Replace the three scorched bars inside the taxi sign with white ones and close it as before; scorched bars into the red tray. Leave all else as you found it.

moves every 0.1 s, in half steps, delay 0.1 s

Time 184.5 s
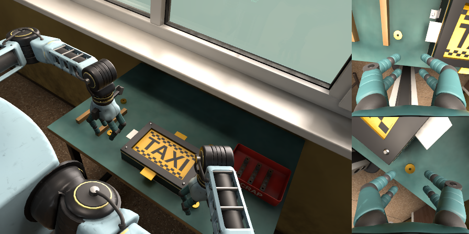C546 R533669328499600500598501520055t519464631i519536631m481536631r481464631e528604253 L460657383500600500594500465039t519528631i519473631m481472631r481527631e395610423

L504502541500366500500
L504504541502366501500
L502508540502372501500
L500528532502396501500
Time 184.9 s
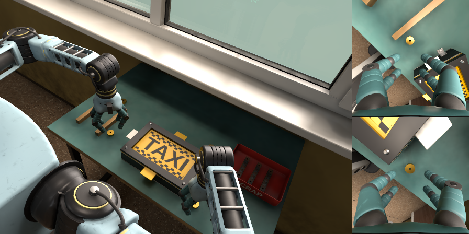C546 R533669328500600500598501520055t519464631i519536631m481536631r481464631e528604253 L461657391500600499590500544039t519528631i519473631m481472631r481528631e392610424

L499548522500426500500
L499556511500460500500
L498552503
L499536502
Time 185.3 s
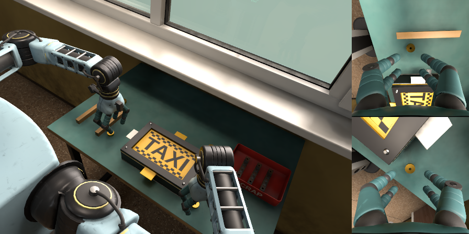C546 R533669328500600500598501520055t519464631i519536631m481536631r481464631e528604253 L461664395500600500556501583039t519528631i519473631m481472631r481528631e390613424

L498520499
hold
hold
hold
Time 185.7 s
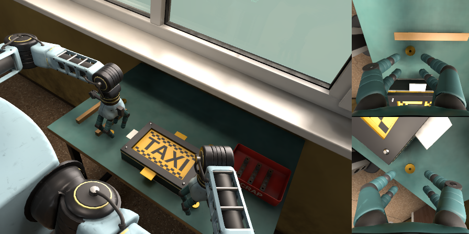C546 R533669328500600500598501520055t519464631i519536631m481536631r481464631e528604253 L461669395500600500555500584039t519528631i519473631m481472631r481528631e390616424

R498514499501500498500t500505500i500495500m500495501r500505501 L496516500
R496530500 L496532500
R496540500t500505500i500495500m500495500r500505500 L496544500
R496540500t500505499i500492499m500493499r500507499 L497542498e499514497
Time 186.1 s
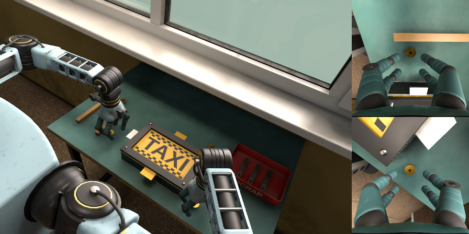C546 R533673328500600500598500520048t519468631i519532631m481532631r481467632e528604253 L461672395500600500555500583039t519528631i519473631m481472631r481528631e390617424

R498532499t500514497i500479495m500479495r500521495 L497534498e498508499
R498522499t499500500i500501500m500500501r500501500 L498524499
R498512499t500496501i500506501m500505501r500495501
hold
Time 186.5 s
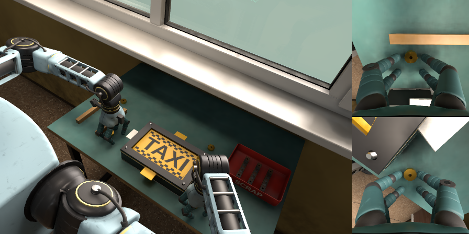C546 R533678328500600500598500520032t518474630i519523630m481523630r481477630e529605254 L461678395500600500555500584039t519528631i519473631m481472631r481528631e390619423

hold
Rm500503500
Rm500503500
Rt500506500i500494500m500495500r500506500 Lt500494500i500506500m500506500r500495500
Rt500512500i500488500m500488500r500512500 Lt500492499i500510498m500510498r500490498
Rt500512500i500488500r500512500 Lt500477492i500533486m500533486r500467486
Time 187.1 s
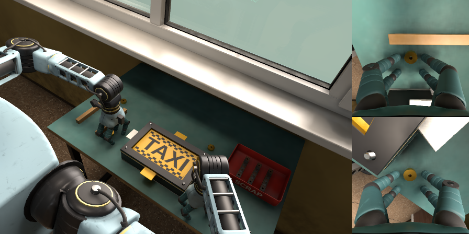C546 R533678328500600500598500520041t519472631i519529631m481529631r481471631e529605254 L461679395500600500555500583037t519527631i519473631m481473631r481527631e390619423

Rt500508498i500488497m500488497r500512497 Lt500466481i500548467m500548467r500452467
Rt500522490i500467483m500467483r500534483 Lt500465478i500547462m500544464r500456464
Rt500530482i500456470m500458471r500542470 Lt500466479i500547461m500533472r500467472
R496494500t500528484i500459472m500469478r500532477 L497494498t500467481r500467473
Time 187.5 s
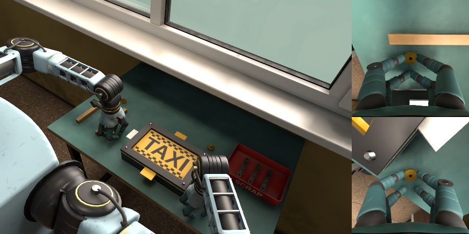C546 R533679328500600500598500520019t519483630i519518630m481510627r481490628e529605254 L461679395500600500555500583018t519517628i519483629m481495624r481505624e390619423

R496474500t500527486i500459474m500475483r500525483 L496476500
R498448499t500525488i500460475m500476485r500524484 L497450501r500467472
R498416499i500461476m500477485 L497418501
R498396499500496500500t500524489r500523485 L499396497501496498500
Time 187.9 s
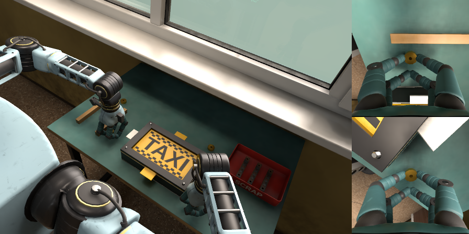C546 R533675328500600500598500520018t519484629i519518630m481505625r481495626e529605253 L461675395500600500555500583018t519517628i519483629m481495625r481504625e389617424

R493402508500478500500t500523489i500462478m500479486r500522486 L506402490500484500500
R488422516500452500500t500523490i500463479m500480487 L516422479500466500500
R484454528500418500500t500522490i500464480m500481488r500520487 L534452460499434502500
R481476537497390501500t499521491i500465481m500481489r500519488 L552476440500404500500
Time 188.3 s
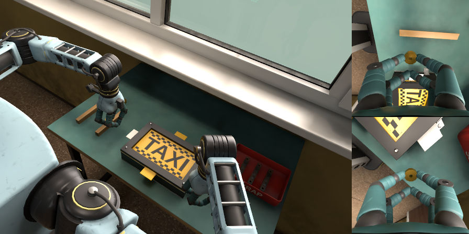C546 R532659329501600501595499532018t519484629i519518630m481505626r481495626e528603253 L462659394500600500547500588018t519517628i519483629m481495625r481504625e392611424

R478490543497374501500i500466482m500483490r500518489 L563492425500380500500
R477496544500370500500t500520492i500467483r500517490 L568498421500374500500
R478500543500378500500t500519492i500469484m500484491r500516491 L558500430498386499500
R479504537500392500500m500485492r500515492e520512541 L547504442499406497500
